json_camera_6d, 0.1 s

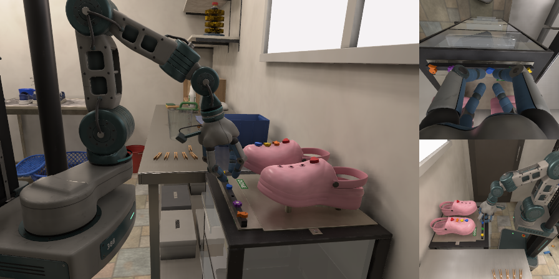R 49 91 767, 24 91 32, 55 -40 73, 28, tips 0 -23 158, 23 0 157, 0 24 158, -23 0 157. Base. Camera 366, 3 -96 -27
{"arm": {"position": [0.049, 0.091, 0.767], "rotation": [-0.802, 0.000, 0.597, 0.546, -0.404, 0.734], "gripper": 0.028, "thumb": [0.000, -0.023, 0.158], "index": [0.023, 0.000, 0.157], "middle": [0.000, 0.024, 0.158], "ring": [-0.023, 0.000, 0.157]}, "base": [0.000, 0.000, 0.000]}

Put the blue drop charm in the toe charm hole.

{"arm": {"position": [0.049, 0.101, 0.772], "rotation": [-0.803, -0.002, 0.597, 0.546, -0.405, 0.733], "gripper": 0.028, "thumb": [0.000, -0.023, 0.158], "index": [0.024, 0.000, 0.157], "middle": [0.000, 0.024, 0.157], "ring": [-0.024, 0.000, 0.158]}, "base": [0.000, 0.000, 0.000]}
